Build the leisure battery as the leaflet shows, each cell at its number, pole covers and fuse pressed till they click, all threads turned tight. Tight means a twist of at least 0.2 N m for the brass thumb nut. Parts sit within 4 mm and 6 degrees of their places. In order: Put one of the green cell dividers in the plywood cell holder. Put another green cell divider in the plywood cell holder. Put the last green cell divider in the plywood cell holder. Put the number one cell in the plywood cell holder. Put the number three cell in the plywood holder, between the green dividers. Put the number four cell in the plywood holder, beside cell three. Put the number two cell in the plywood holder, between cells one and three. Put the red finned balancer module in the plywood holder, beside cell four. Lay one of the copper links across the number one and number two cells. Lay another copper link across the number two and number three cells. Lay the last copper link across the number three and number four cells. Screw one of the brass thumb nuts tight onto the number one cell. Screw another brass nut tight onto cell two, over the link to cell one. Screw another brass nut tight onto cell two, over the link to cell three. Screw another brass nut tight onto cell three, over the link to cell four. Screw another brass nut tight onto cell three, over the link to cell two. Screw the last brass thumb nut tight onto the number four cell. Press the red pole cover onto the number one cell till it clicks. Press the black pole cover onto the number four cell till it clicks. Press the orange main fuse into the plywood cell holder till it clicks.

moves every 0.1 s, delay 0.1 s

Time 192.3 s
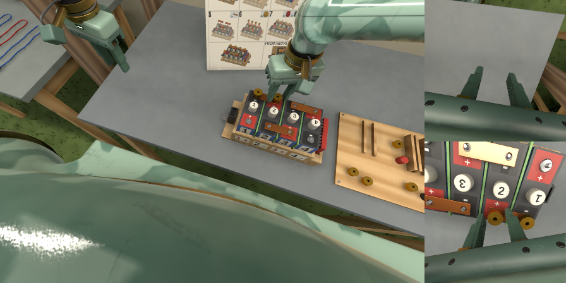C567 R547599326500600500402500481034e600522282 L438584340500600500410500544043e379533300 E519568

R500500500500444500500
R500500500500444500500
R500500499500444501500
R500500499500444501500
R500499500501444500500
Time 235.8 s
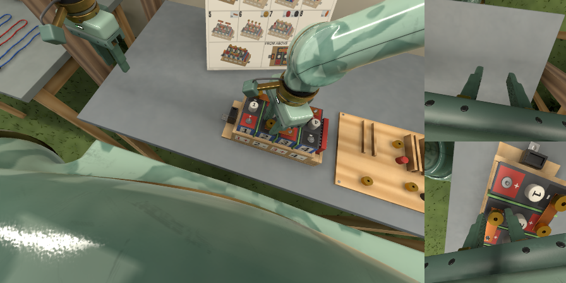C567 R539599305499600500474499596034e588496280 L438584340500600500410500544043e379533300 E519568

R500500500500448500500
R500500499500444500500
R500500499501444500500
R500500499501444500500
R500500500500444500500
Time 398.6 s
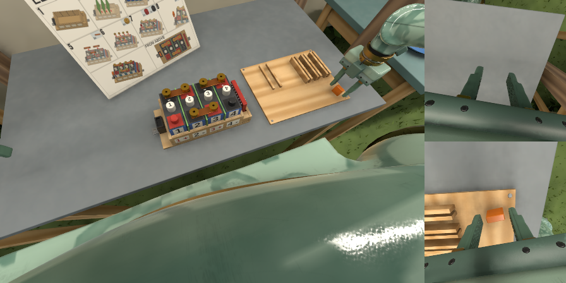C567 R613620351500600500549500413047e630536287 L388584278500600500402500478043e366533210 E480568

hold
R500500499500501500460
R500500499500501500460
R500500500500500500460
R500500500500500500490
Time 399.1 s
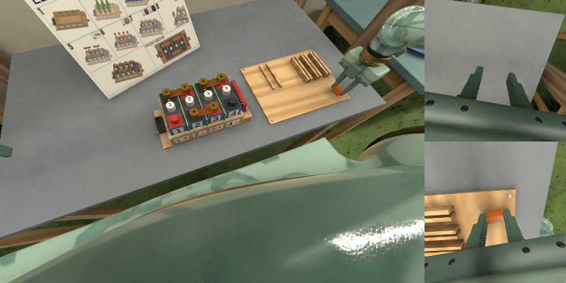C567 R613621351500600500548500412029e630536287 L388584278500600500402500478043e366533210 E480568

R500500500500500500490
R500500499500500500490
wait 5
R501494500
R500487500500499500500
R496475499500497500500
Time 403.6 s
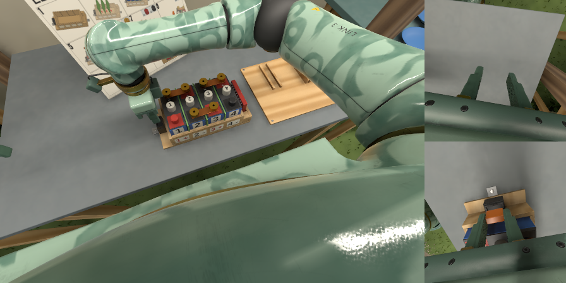C567 R459606316500600500467500594029e530548329 L388584278500600500402500478043e366533210 E480568

R501503499
R501505499
R501508499
R501509500
R501508500
R501507500
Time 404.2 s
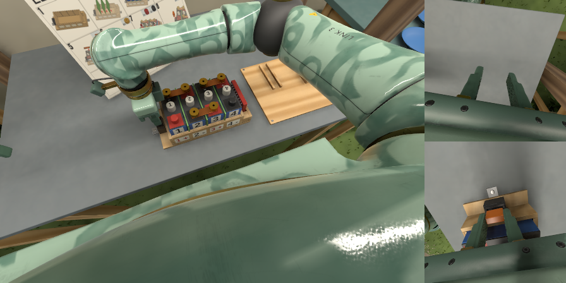C567 R459610316500600500467500594029e530550329 L388584278500600500402500478043e366533210 E480568

R500505499
R500504499
hold
hold
R501506499
R501509499
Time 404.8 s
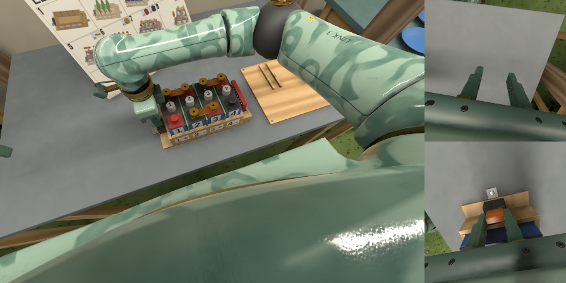C567 R459611316500600501467499594029e530551329 L388584278500600500402500478043e366533210 E480568

R501511500
R500512500
R500511500
hold
hold
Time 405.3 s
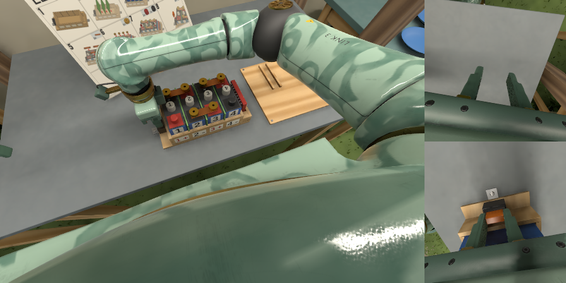C567 R459613317500600501467500594029e530553328 L388584278500600500402500478043e366533210 E480568

R501504500
R501500500
R501499499
hold
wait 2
R500499499500500499513
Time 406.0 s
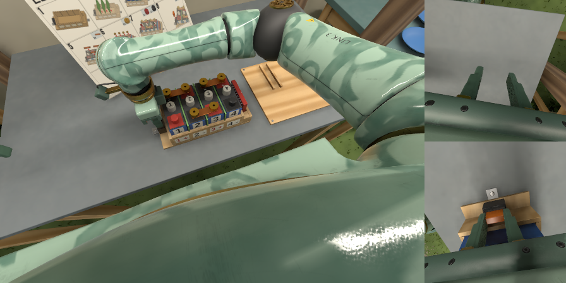C567 R460612316500600501467500594029e531552328 L388584278500600500402500478043e366533210 E480568

hold
hold
R501499500
R501497500
R500492500
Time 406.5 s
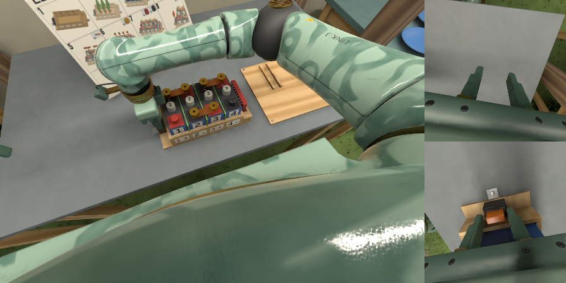C567 R460612316501600501467500594042e530552328 L388584278500600500402500478043e366533210 E480568

R500484500
R502474500500501500500
R507465502500503500500
R515461503500505500500
R524459505500508500503
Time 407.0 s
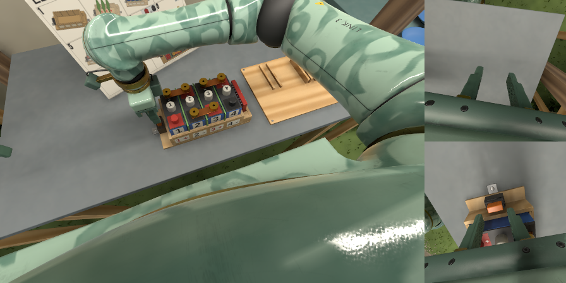C567 R461602316501600501469500595042e532545330 L388584278500600500402500478043e366533210 E480568

R532459508500511500500
R539461510500514500500
R544467511499516499500
R549474511499517499503
R553483513500518499500
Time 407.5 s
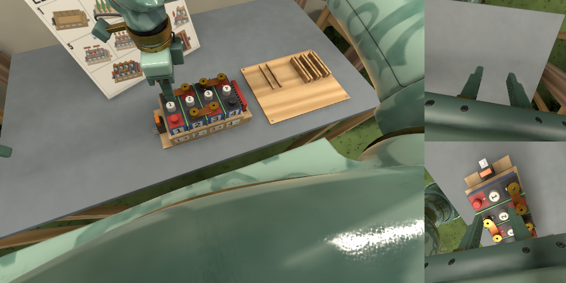C567 R478581321500600501490499599045e549528335 L388584278500600500402500478043e366533210 E480568

R556489514500520499500
R556492513499520500500
R556493513499520500505
R557494514500520499500
R557496514500520499500
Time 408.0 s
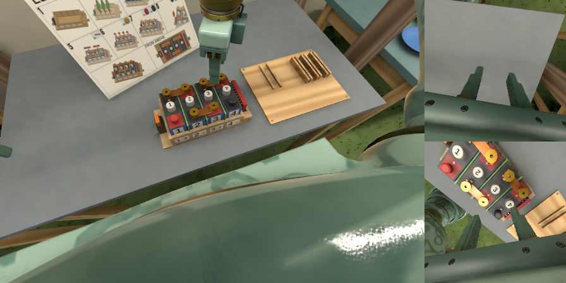C567 R507574328499600500525500597053e579522332 L388584278500600500402500478043e366533209 E480568

R556498514500520499500
R557499514500520499504
R557500514499520499500
R556504513499520499500
R555511513500519499500
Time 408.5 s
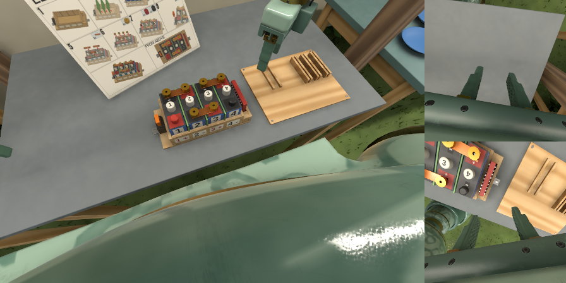C567 R537573335499600500558500582057e607524318 L388584278500600500402500478043e366533210 E480568

R550516512500517499503
R542520511500515500500
R530520508500511500500
R516516504500506499500
R506509501
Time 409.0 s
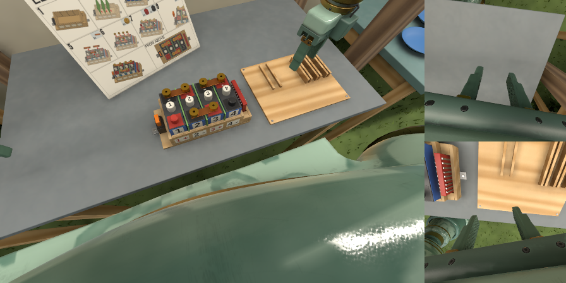C567 R560581341499600500579501562060e622530303 L388584278500600500402500478043e366533210 E480568

R501504500
hold
hold
hold
hold
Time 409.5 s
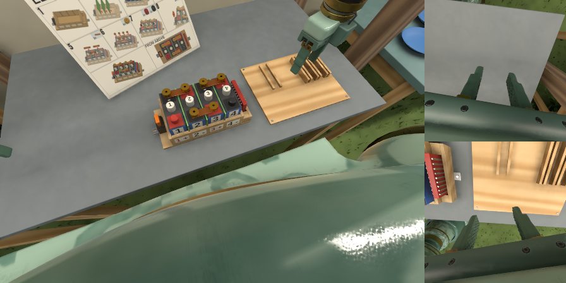C567 R562584342500600500580500560060e622531302 L388584278500600500402500478043e366533210 E480568

hold
hold
hold
hold
hold
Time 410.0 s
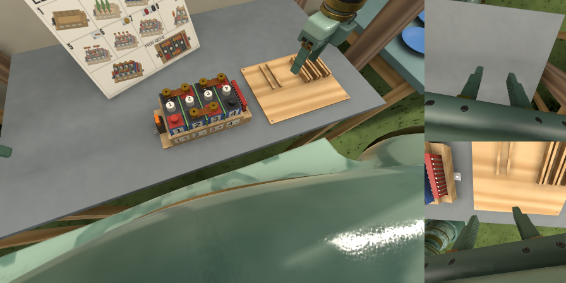C567 R562584342500600500580500560060e622531302 L388584278500600500402500478043e366533210 E480568

done
